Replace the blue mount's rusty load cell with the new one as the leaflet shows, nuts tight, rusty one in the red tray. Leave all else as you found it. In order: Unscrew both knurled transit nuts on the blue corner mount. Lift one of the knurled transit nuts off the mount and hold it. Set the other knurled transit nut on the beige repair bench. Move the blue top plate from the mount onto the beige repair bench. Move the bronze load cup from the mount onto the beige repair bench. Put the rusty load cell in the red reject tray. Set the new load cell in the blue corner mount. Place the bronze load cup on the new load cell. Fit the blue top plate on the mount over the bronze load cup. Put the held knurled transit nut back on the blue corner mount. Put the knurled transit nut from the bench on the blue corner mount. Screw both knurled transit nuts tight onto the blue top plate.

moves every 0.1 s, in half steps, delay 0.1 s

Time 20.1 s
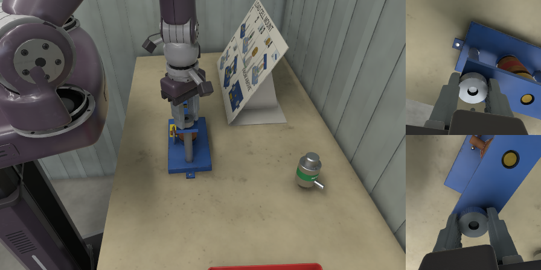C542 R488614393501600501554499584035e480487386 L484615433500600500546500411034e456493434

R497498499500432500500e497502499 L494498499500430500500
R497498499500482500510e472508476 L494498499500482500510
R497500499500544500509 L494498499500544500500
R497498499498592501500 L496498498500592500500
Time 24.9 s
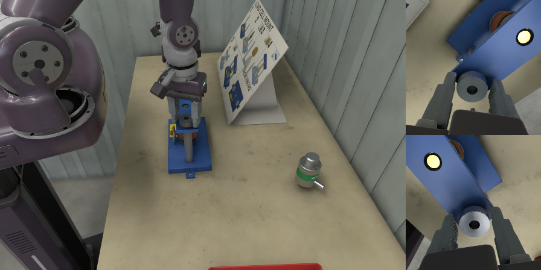C542 R488613393500600501586500448045e480487385 L484614433500600500412500453044e456493434

R499498498500620500500e501500497 L498500501501616502500
R499498498498618501500 L498498501500618500500
R498498501498618501500 L497498499500618500500
R498498501500616500500e500500500 L497498499500618500500
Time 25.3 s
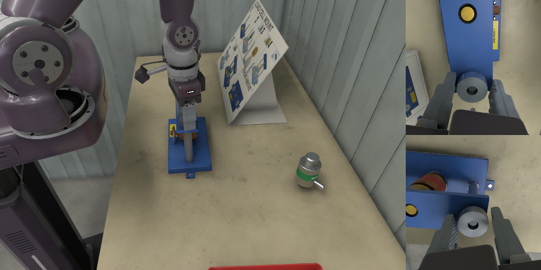C542 R488613393500600501514501401045e480488385 L484614433500600500407500537044e456493434

R498498501498616501500e500500500 L499500498500618500500
R500498500498608501500 L499498498500608500500
R499498498500572500500 L497498499500568500500
R499498498499528498500 L497498499499526498500
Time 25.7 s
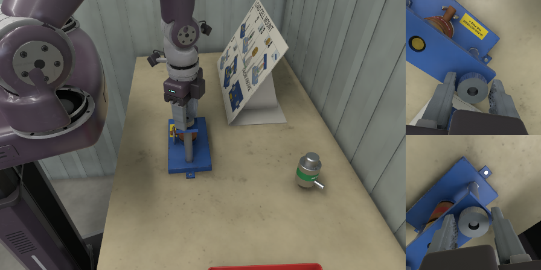C542 R488613393500600501445501416045e480488385 L484614433499600500455500589044e456493434

R497498499
hold
hold
R497500499502456499460 L500498500500458500460
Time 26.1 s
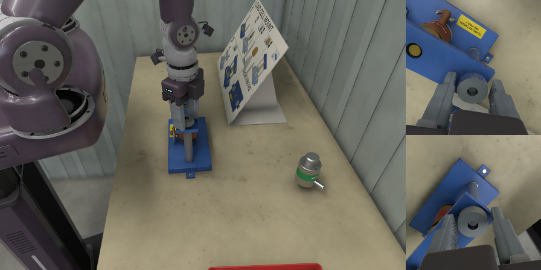C542 R488613393500600501444501417045e480487385 L484614433500600500456500590044e456493434

R497500499502414499460 L500498500500416500460
R496498498500394500490 L497498499500394500460
R496498498500388500490 L497498499500386500490
R496498498502384499490 L497498499500384500490
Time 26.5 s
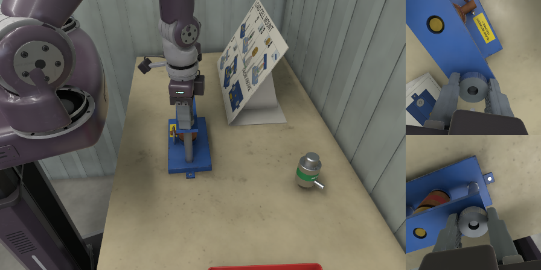C542 R488613393501600501512501401035e479487385 L484614433500600500408500540035e456492434

R496500498500382500500 L497498499500382500490
R496500498500382500500 L497498499500382500500
R496498498500384500500e496502498 L497498499500382500500
R496498498498384501500e494502499 L497498499500382500500
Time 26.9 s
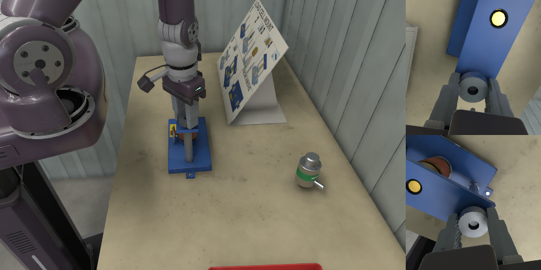C542 R488613393501600502584500445035e480487385 L484614433500600500410500456035e456492434

R496500498498384501500e497504499 L497498499500382500500
R496500498498384501500e497504499 L496498501500384500500
R496500498497384499500e497502499 L496498501500384500500
R494500499499384498500e497502499 L497498499500382500500
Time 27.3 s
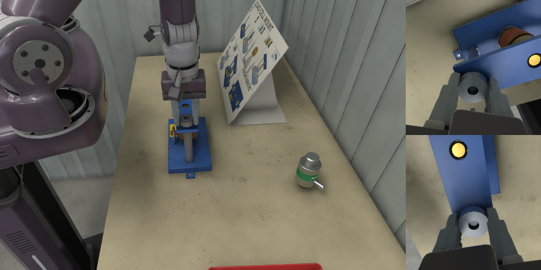C542 R488613393501600502596499528035e480487385 L484614433500600500476500403035e456492434

R494498499499382498500e497502499 L497498499500382500500
R494498499499382498500e498502501 L496498498500382500500
R494498499499386498500e500502500 L496498498500384500500
R494498499500418500500e499502498 L496498498500418500500
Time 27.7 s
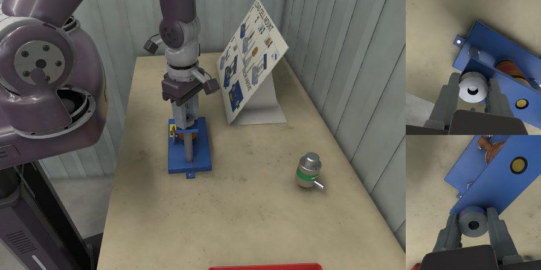C542 R488613393501600501541498591035e480487385 L484614433500600500558500419035e456492434

R494500499500466500510e459514463 L496500498500464500510
R494500499500528500509e502502499 L496500498500526500500
R497498499500582500500e499502498 L496500498500580500500
R500498500501610502500e501500497 L498498501500610500500
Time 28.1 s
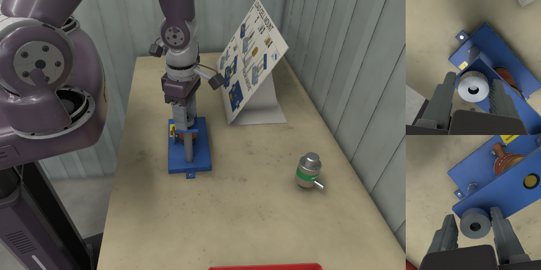C542 R488613393501600501542498591044e479487385 L483614433500600500557500418045e456492434

R500498500501618502500e503500498 L501498502500618500500
R500500500499618503500e500502500 L500498500500618500500
R497500499498618501500e500502500 L499498498500618500500
R497500499498618501500e499502498 L497500499500618500500
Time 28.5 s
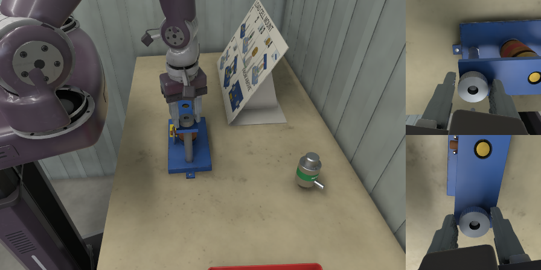C542 R488613393501600502596499527044e480487385 L484614433500600500475500403045e456492434

R497498499500618500500e499500498 L497498499500618500500
R499498498501618502500e501500497 L497498499500616500500
R497498499501616502500e501502497 L497498499502616499500
R497500499499616503500e500502500 L499500498502618499500
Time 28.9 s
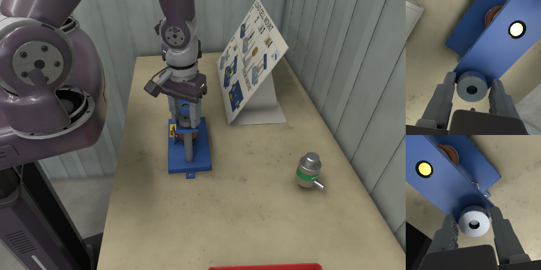C542 R488613393501600502576501435044e480487385 L484614433500600500406500466045e456492434

R497500499498616501500e500502500 L499498498500618500500
R499498498500618500500e499500498 L498498501500618500500
R500498500500618500500e492502491 L498500501500616500500
R497498499501618502500e493502493 L497498499500616500500
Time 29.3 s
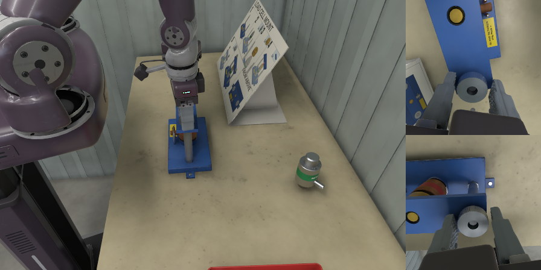C542 R488613393501600502510501401044e480487385 L484614433500600500409500541045e456492434

R497498499499616503500 L499498498500616500500
R500498500499582503500e496502498 L499498498500584500500
R501498502500534500460e493502493 L500500500500536500460
R497500499500472500460e488504489 L497500499500474500460
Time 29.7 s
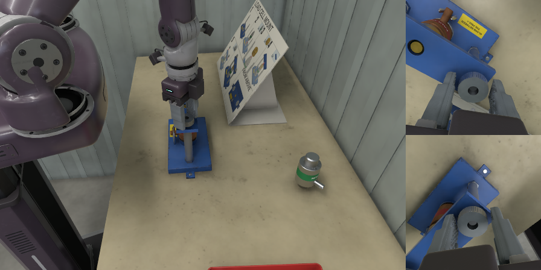C542 R488613393501600502445502417044e480487385 L484614433500600500456500590044e456492434

R497498499500418500461e500500500 L497496499502418499490
R496498498497388499500e503500501 L497496499502388499490
R496498498499382498500e503498501 L497496499500382500490
R496498498499380498500e501500497 L497496499500382500500
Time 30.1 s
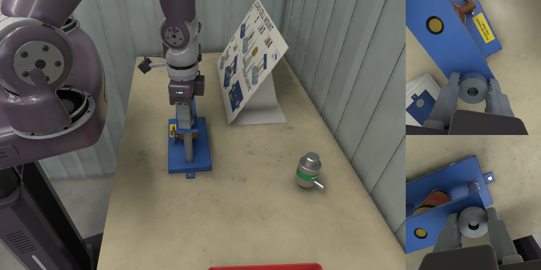C542 R488613393501600502511502401034e480487385 L484614433500600500408500540035e456493434

R496498498499382498500e499500496 L497496499502382499500
R496498498500382500500e499500496 L496496501500382500500
R496498498499382498500e499500496 L496496501500382500500
R496498498501382497500 L496496501502384499500
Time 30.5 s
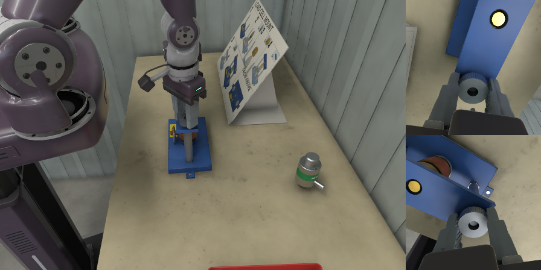C542 R488613393501600502584500445034e479487384 L484614433500600500411500455035e456493434

R497498499501384497500 L496496501502384499500
R497498499502384499500 L496496501500382500500
R496498498501384497500 L496496501500382500500
R494498499501384497500 L494496499502382499500
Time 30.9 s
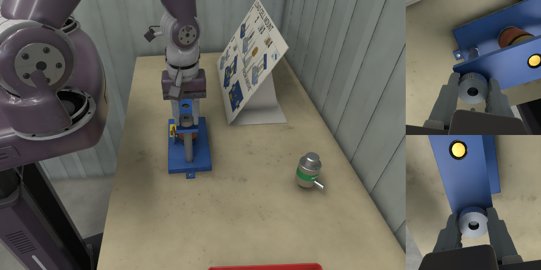C542 R488613393500600501598499518034e479487384 L484614433500600500466500406035e456493434

R494498499501382497500 L494496499502382499500
R494498499502382499500 L494496499500382500500
R494498499502384499500 L494496499500384500500
R494498499502418499500e501500497 L494496499500418500500
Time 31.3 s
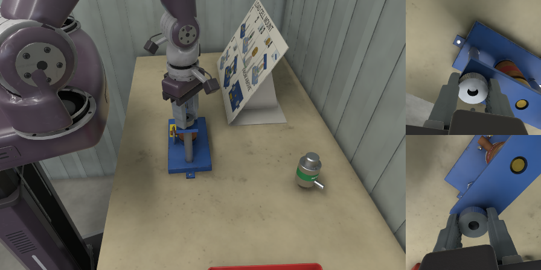C542 R488613393501600502541498591034e479487384 L484614433500600500558500419035e455493434

R494498499500464500510e460512464 L494496499500464500510
R494498499500526500500e504500502 L496496498500526500509
R494498499498580501500e504502502 L499496498500580500500
R501496502500610500500e501500497 L500498500500610500500
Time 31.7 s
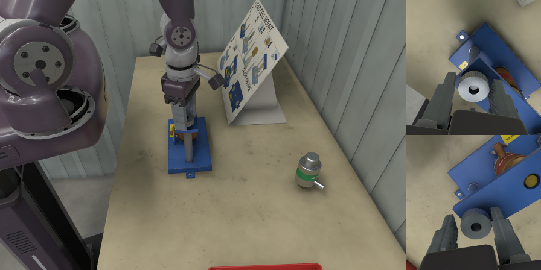C542 R487613393501600501542498591044e479487385 L484614433500600500557500418044e455492434

R501498502501618502500e499500496 L498500501500618500500
R500498500501620502500e502500499 L499498498500618500500
R499498498500618500500e503500501 L499498498500618500500
R497498499498616501500e501502502 L497498499500618500500
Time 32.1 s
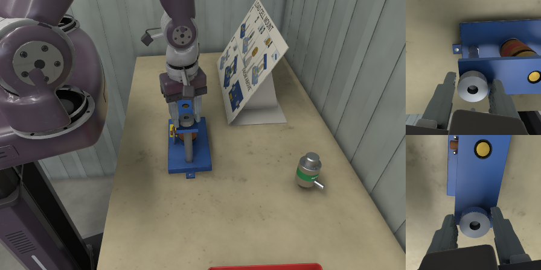C542 R488613393501600502599499516044e479487385 L484614433500600500465500406044e456492434

R497500499499616503500e501500497 L497500499500618500500
R497498499501622502500e501502497 L497498499500616500500
R497498499500620500500e500500500 L498498501500616500500
R499498498500618500500e500500500 L500498500500618500500
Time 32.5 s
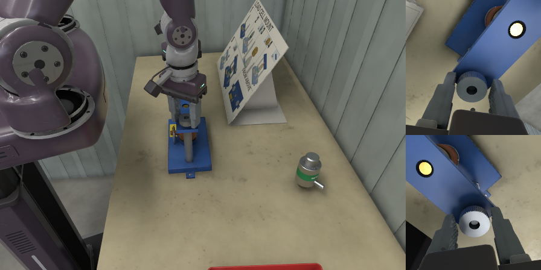C542 R488613393501600502583500444044e479487384 L484614433500600500410500456044e456492434

R500498500501616502500e501502497 L499500498500618500500
R500498500501616502500e501502497 L497500499500618500500
R497498499499616503500e486504490 L497498499500616500500
R497498499499618503500e490502492 L497498499500616500500
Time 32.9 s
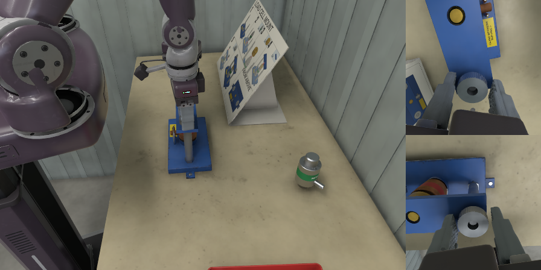C542 R488613393501600502500502400044e479487384 L484614433499600500413499550044e456492434

R498498501498616501500e492502496 L497498499499616498500
R500498500498582501500e493502497 L499498498499584498500
R500498500498536501500e494502494 L498500501500536500500
Re494502494
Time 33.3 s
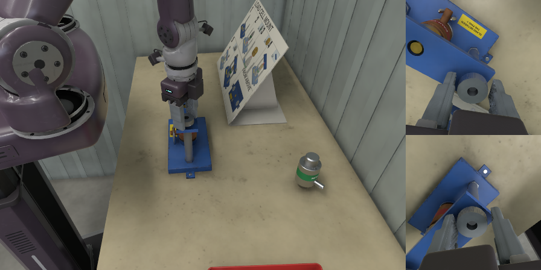C542 R488613393502600502444503417044e479487384 L484614433500600500456500590044e456492434

Re494502494 L499498498500500500500
Re494504494
R497498499500498500500 L497498499
hold
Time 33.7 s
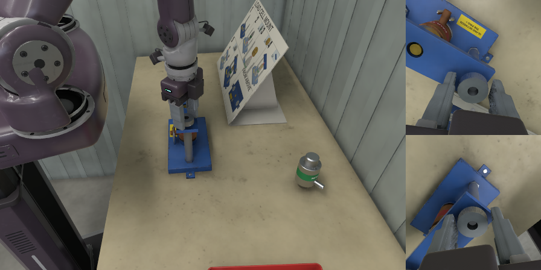C542 R488613393502600502444503417044e479487384 L484614433500600500456500590044e456492434

R497500499500500500460 L497498499500500500460
R499500498501488497460 L499498498502486499460
R499498498501470497460 L499498498502468499460
R498498497501458497490 L497498499500458500490
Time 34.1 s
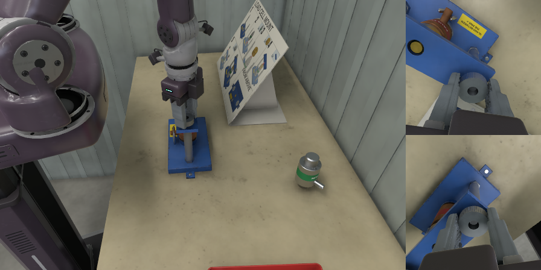C542 R488613393502600502453503412035e478487384 L484614433500600500447500585035e456492433

R498498497501454497490 L497498499500456500490
R498498497499454498490 L497498499500454500490
R498498497499438498500 L497498499500438500500
R498498497499410498500 L497498499500410500500
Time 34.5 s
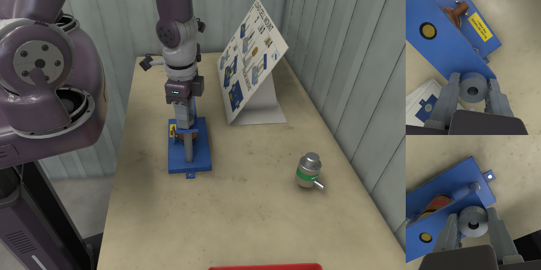C542 R488613393503600503488503401035e478487384 L484614433500600500419500559034e456492434

R498498497498390497500 L497498499500390500500
R498498497498382497500 L497498499502384499500
R498498497497380495500 L496498501502384499500
R498498497497382495500 L496498501500382500500
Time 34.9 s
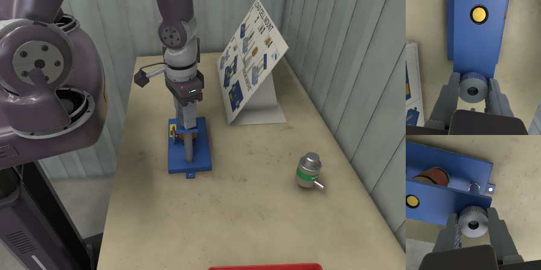C542 R488613393502600503566501425035e478487383 L484614433500600500402500480034e456492433

R498498497497382495500 L496498501499382498500
R496498498497384495500 L496498501500382500500
R496498498497384495500 L496498501500382500500
R496498498497384495500 L496498501500382500500
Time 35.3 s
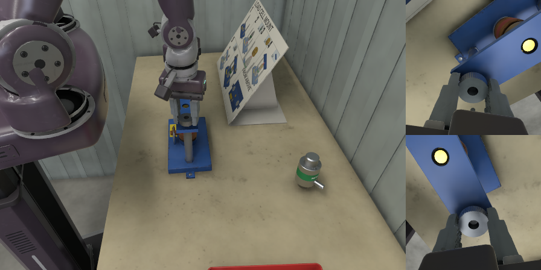C542 R488613393502600503600499491035e478487383 L484614433500600500443500418034e456492434

R496498498497384495500 L496498501500384500500
R496498498498382494500 L494498499500384500500
R496498498498382494500 L494498499500382500500
R496498498499384496500 L494498499500382500500
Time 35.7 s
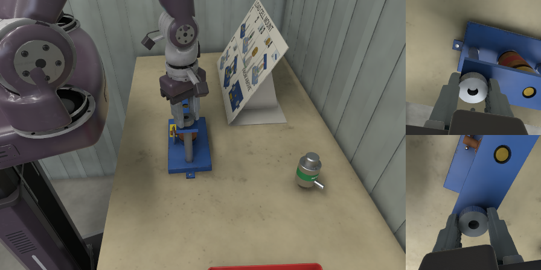C542 R488613393502600502562497578035e478487384 L484613433500600500536500407034e456492434

R494498499499410498500 L494498499500408500500
R494500499499456498500 L494498499500454500500
R493500497500514500510 L494498499500514500510
R493500497501572502509 L494498499500572500500
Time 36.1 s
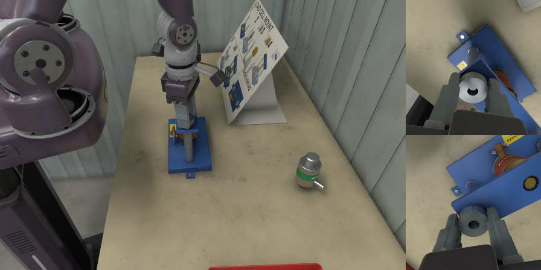C542 R488613393503600503527497596035e478487384 L484613433500600500569500428034e456492434

R493500497502608503500 L494498499500606500500
R500496500504620502500 L499498498502616499500
R501498502504620502500 L502500499502618499500
R501498502503618501500 L500500500500618500500
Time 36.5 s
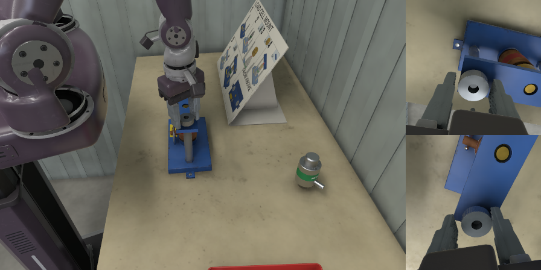C542 R488613392503600503586496550044e478487383 L483613433500600500501500400044e455492434

R499498498502616503500 L500498500501618502500
R497498499502616503500 L497498499501618502500
R497500499504616502500 L497498499500618500500
R497500499503616501500 L497498499500618500500
